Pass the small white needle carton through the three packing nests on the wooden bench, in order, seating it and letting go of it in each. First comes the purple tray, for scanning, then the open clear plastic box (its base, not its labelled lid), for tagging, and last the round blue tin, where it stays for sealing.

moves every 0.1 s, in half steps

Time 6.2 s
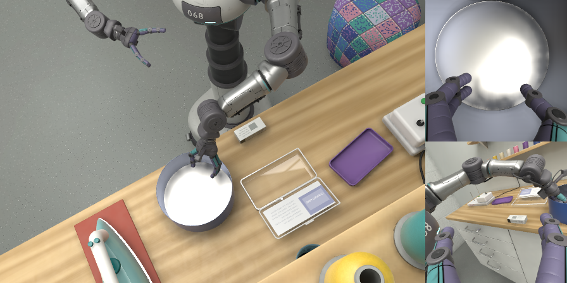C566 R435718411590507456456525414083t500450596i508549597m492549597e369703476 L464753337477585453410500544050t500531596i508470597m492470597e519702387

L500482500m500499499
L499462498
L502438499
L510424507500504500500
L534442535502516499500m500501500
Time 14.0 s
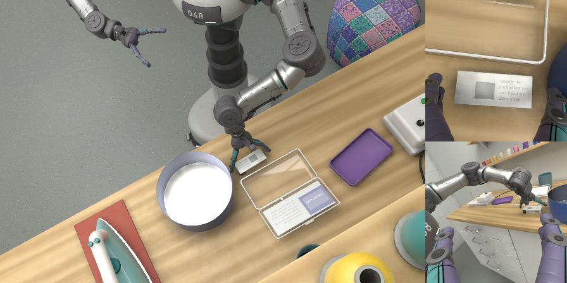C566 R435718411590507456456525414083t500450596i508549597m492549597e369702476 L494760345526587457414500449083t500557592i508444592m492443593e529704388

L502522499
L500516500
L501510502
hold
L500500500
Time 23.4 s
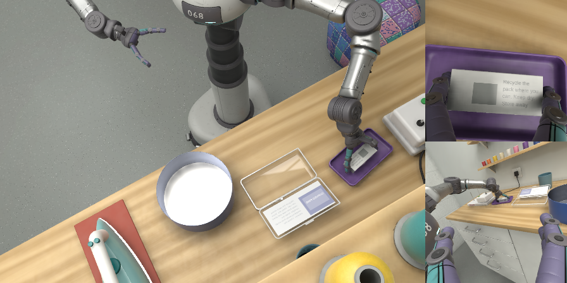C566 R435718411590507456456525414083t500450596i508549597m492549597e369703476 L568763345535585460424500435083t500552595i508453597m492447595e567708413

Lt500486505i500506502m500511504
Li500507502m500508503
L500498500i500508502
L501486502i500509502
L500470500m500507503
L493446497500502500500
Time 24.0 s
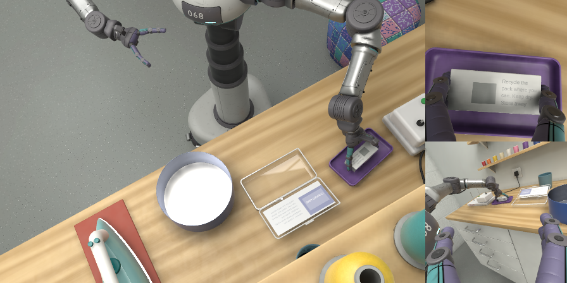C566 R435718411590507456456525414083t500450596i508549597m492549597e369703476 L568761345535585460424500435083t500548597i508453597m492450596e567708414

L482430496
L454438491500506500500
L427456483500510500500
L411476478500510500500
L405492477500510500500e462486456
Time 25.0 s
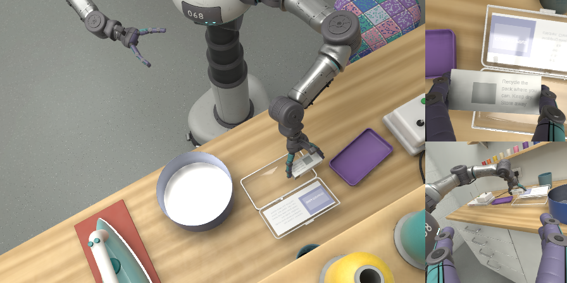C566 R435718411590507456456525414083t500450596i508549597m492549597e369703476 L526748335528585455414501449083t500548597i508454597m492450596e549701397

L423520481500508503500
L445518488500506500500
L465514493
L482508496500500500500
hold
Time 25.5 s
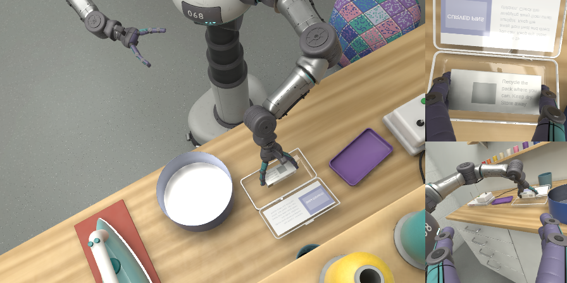C566 R435718411590507456456525414083t500450596i508549597m492549597e369703476 L512752332525585453412500453083t500548597i508454597m492450596e538702391

hold
hold
hold
L502514499498500501500
L503528498500500503500t500491503i500510503m500506503
L503540498500498503500
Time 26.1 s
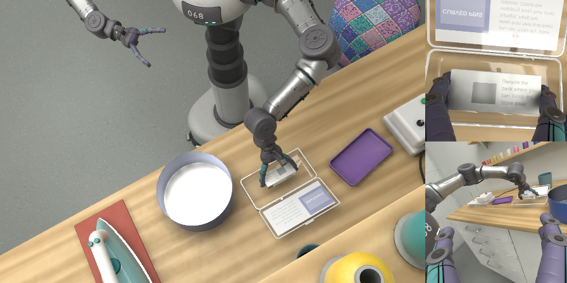C566 R435718411590507456456525414083t500450596i508549597m492549597e369703476 L512755332525585453412499452083t500548597i508454597m492449596e538703391

L500544500
L500534500
L500522500
L500512500
hold
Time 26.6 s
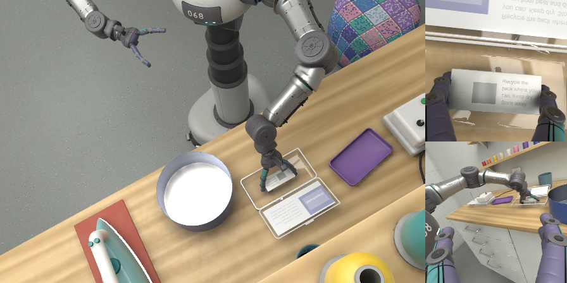C566 R435718411590507456456525414083t500450596i508549597m492549597e369703476 L513763331524585453412498452083t500549597i508454597m492448596e537707390

hold
Lt500493502i500507502m500506502
Lt500498501i500502501m500502501
Lt500501500i500499500m500499500
hold
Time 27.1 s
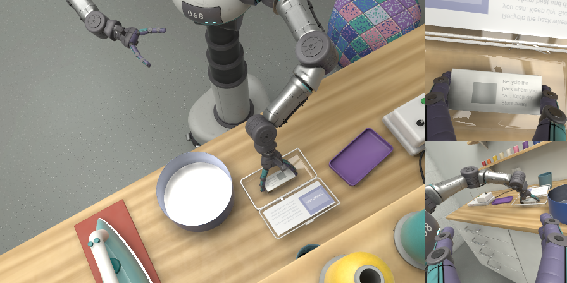C566 R435718411590507456456525414083t500450596i508549597m492549597e369703476 L513763331524585453412499452083t500551596i508453597m492447595e537707390

Li500499500m500500499
Lt500499500m500501500
Lt500502499i500497499m500498499
Lt500506496i500492496m500494496
Lt500508495
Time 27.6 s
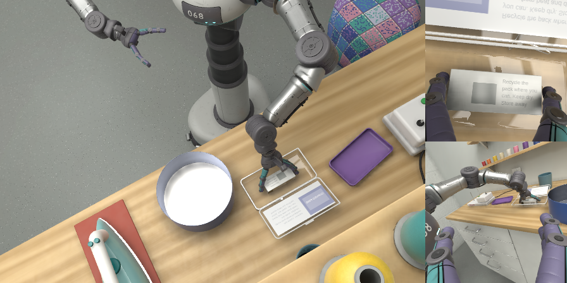C566 R435718411590507456456525414083t500450596i508549597m492549597e369703476 L513763331524585453412499452083t500555593i508447595m492443593e537707390

Lt500505497m500498498
Lt500502499m500501500
Li500499499
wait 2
L500496500
L500482500499500498500
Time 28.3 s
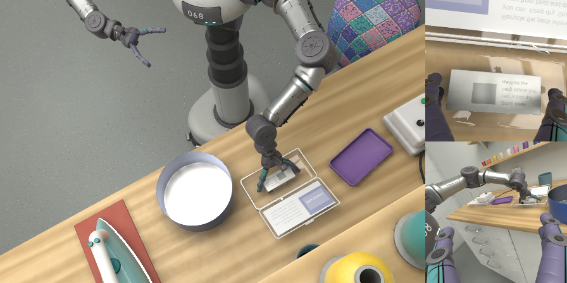C566 R435718411590507456456525414083t500450596i508549597m492549597e369703476 L513763331524585453412499452083t500558591i508443592m492443592e537707390

L501466502496500498500
L501460502495500496500
L500462500494500495500
L500476500
hold
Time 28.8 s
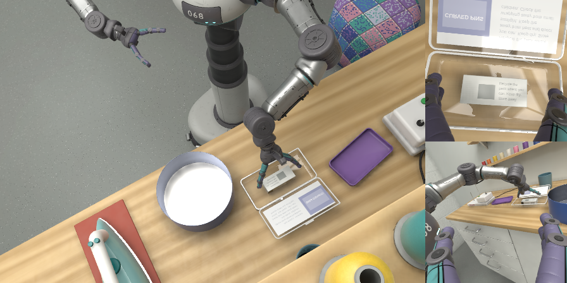C566 R435718411590507456456525414083t500450596i508549597m492549597e369703476 L513754331527582450412499452083t500558591i508443592m492443592e538703391

hold
hold
L500510500499500498500
L500520500496500498500
L500528500495500496500
L499534498494502495500
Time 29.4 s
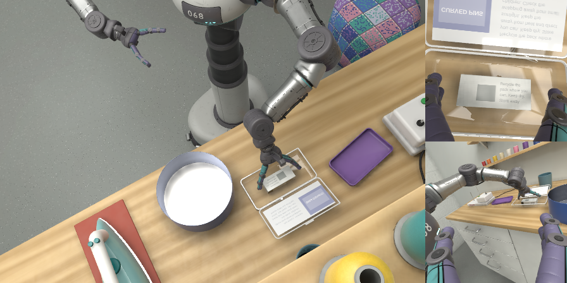C566 R435718411590507456456525414083t500450596i508549597m492549597e369703476 L513758331529580448412500452083t500558591i508443592m492443592e538704391

L499532498
L500522500497500500500
L500512500
hold
hold
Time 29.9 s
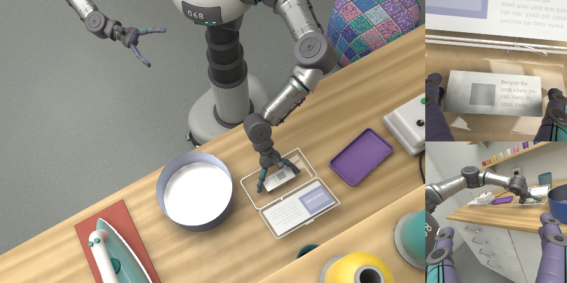C566 R435718411590507456456525414083t500450596i508549597m492549597e369703476 L513764331529579446412500452083t500558591i508443592m492443592e536707390

hold
Lt500493504i500504503m500503502
Lt500492504i500505503m500504503
Lt500493504i500506504m500504503
Lt500496502i500508503m500505503
Lt500502499i500508502m500501501
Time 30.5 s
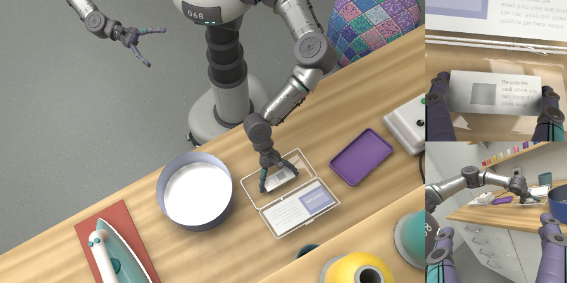C566 R435718411590507456456525414083t500450596i508549597m492549597e369703476 L513763331529579446412500452083t500552595i508451597m492446594e536707390

Lm500501500
Lt500498501i500499500m500505502
Lt500491504i500500501m500509504
Lt500486505i500507503m500509504
hold
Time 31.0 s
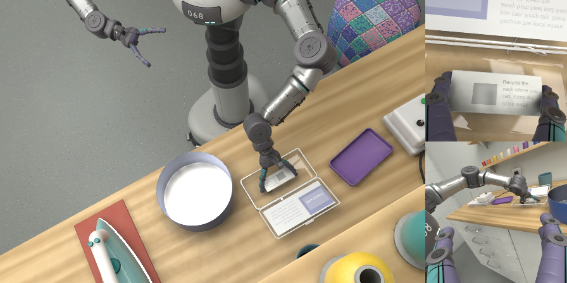C566 R435718411590507456456525414083t500450596i508549597m492549597e369703476 L512763331529579446412500452083t500550596i508453598m492449596e536707390

L501492502i500508502m500509504
L500480500m500510504
L499458498500504500500i500508502
L494434499500508500500
L484424499500516500500
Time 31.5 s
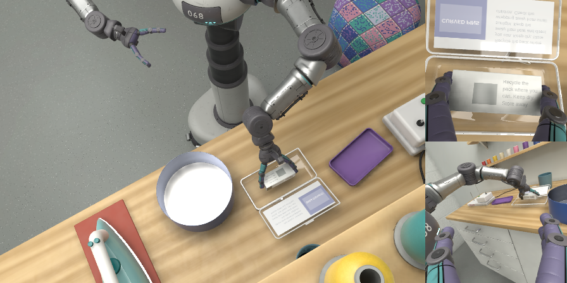C566 R435718411590507456456525414083t500450596i508549597m492549597e369703476 L512754331528579445411500455083t500549596i508454598m492449596e538702391

L470430496500528500500e510478507
L461442493500532500500i500507502m500508503e500482503
L450454491500534500500e487480499
L440464491500534500500e479488495
L436474489500534500500
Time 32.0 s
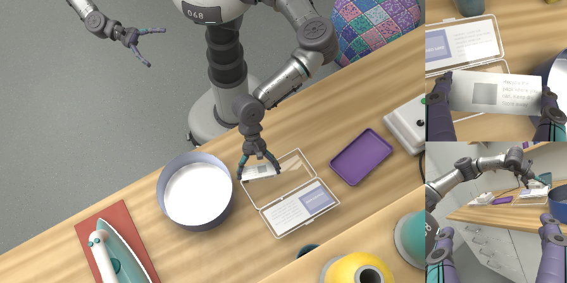C566 R435718411590507456456525414083t500450596i508549597m492549597e369702476 L498739329509579439401500486083t500549596i508454598m492450596e536697391

L436482489500534500500
L431488490500534500500
L431492490500534500500
L431496490500536500500
L431500490500536500500
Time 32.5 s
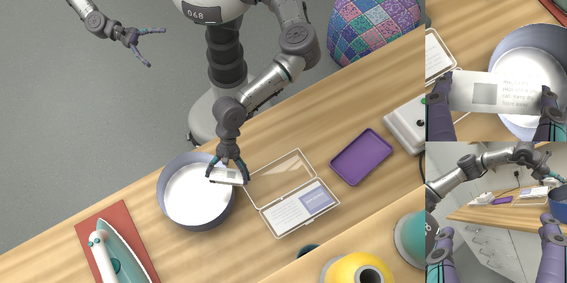C566 R435718411590507456456525414083t500450596i508549597m492549597e369702476 L479737326488579440402500520083t500549596i508454598m492450596e526697389

L430502488498534501500
L430506488500532500500
L430506488500528500500t500490503m500507502
L439504490500522500500
L455504492500512500500
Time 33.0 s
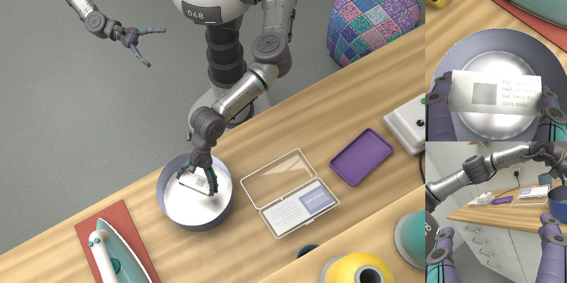C566 R435718411590507456456525414083t500450596i508549597m492549597e369702476 L460738323473579445410500544083t500548596i508454598m492450596e510702388

L473502497i500509502m500506502
hold
hold
hold
L500500500
L500502500
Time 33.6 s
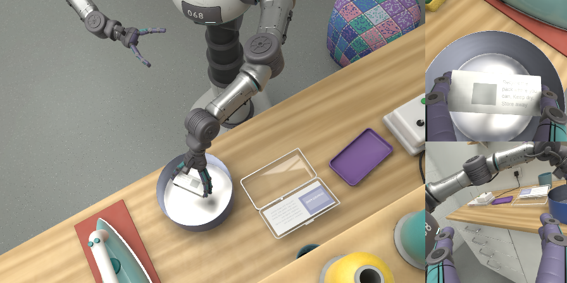C566 R435718411590507456456525414083t500450596i508549597m492549597e369702476 L458738322473579445410500544083t500548596i508454597m492450596e506703388

L499512498
L500524497501500502500
L499544498501500504500
L499560498501500504500
L500570500
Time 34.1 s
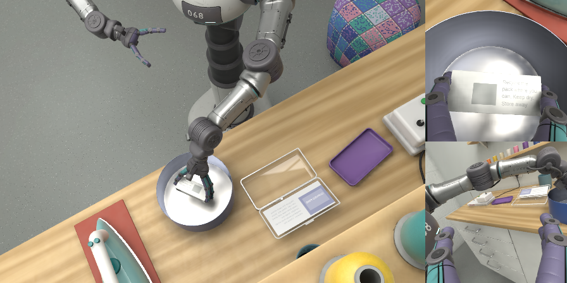C566 R435718411590507456456525414083t500450596i508549597m492549597e369702476 L458750322471579445410498544083t500548596i508454597m492450596e505709388

L500572500
L500558500
L500540500
L500528500
L501518502
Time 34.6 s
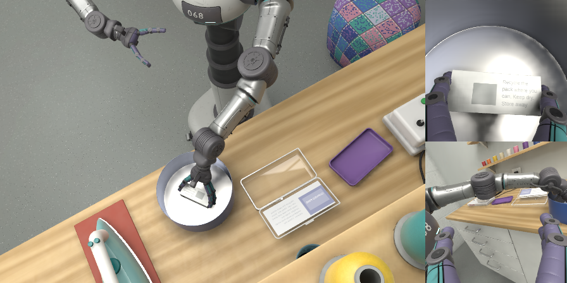C566 R435718411590507456456525414083t500450596i508549597m492549597e369702476 L458763322471579445410498544083t500548596i508454597m492450596e502717389

L501508502
Li500510503m500505502
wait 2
Lt500496501i500505501m500502501
Lt500501500i500500499m500500501
Li500499500m500499500
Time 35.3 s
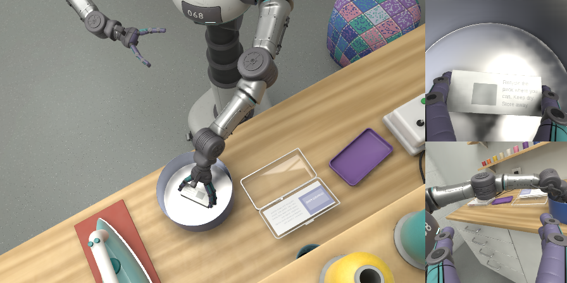C566 R435718411590507456456525414083t500450596i508549597m492549597e369702476 L458763322471579445410498544083t500550595i508453597m492448595e502717389

L500500500
Lt500499500i500499500m500501500
Lt500499500i500499500m500501500
Lt500504498i500496498m500496498
Lt500509495i500492496m500493496
Li500492496m500493496
Lt500504497m500497498
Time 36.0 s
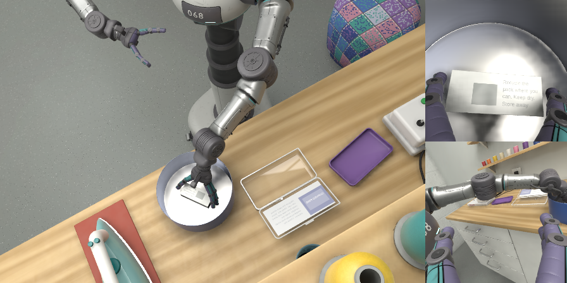C566 R435718411590507456456525414083t500450596i508549597m492549597e369702476 L458763322471579445410498544083t500556592i508447595m492443592e502718389

Lt500501499i500497498m500500499
Lm500501500
hold
hold
L500490500
L500476500
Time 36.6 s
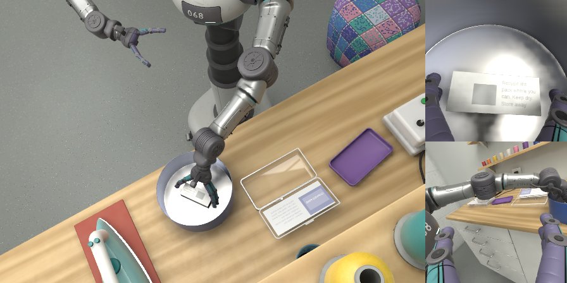C566 R435718411590507456456525414083t500450596i508549597m492549597e369702476 L458763322471579445410498544083t500559590i508442592m492442591e502717389

L500452500
L500428500
L501410502
L503400508
L509404520
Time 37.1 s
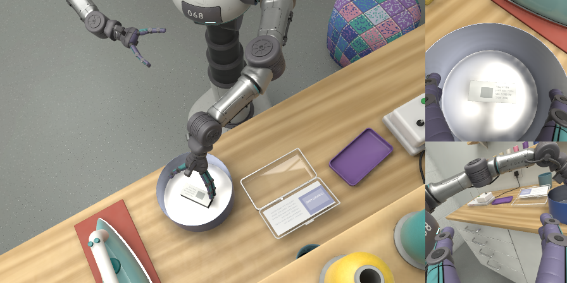C566 R435718411590507456456525414083t500450596i508549597m492549597e369702476 L458742322471579445410498544083t500559590i508442592m492442591e507705388

L517414534
L519434538
L516458533
L509478520
L504492509
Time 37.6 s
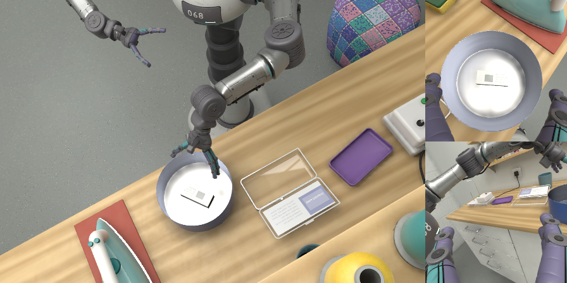C566 R435718411590507456456525414083t500450596i508549597m492549597e369702476 L462727330471579445410498544083t500559590i508442592m492442591e518694389

hold
hold
hold
hold
hold
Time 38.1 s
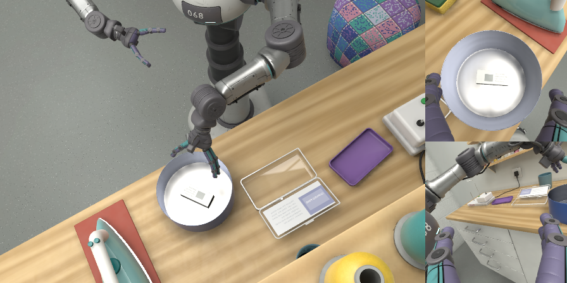C566 R435718411590507456456525414083t500450596i508549597m492549597e369702476 L462727331471579445410498544083t500559590i508442592m492442591e518694389

hold
hold
hold
hold
hold
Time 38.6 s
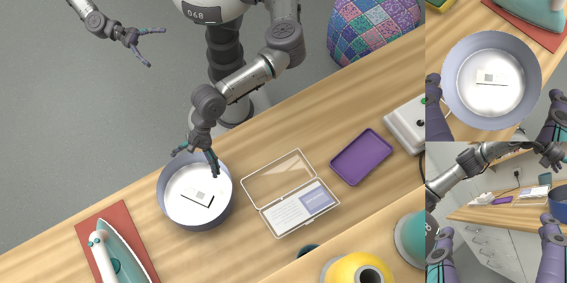C566 R435718411590507456456525414083t500450596i508549597m492549597e369702476 L462727331471579445410498544083t500559590i508442592m492442591e518694389

done
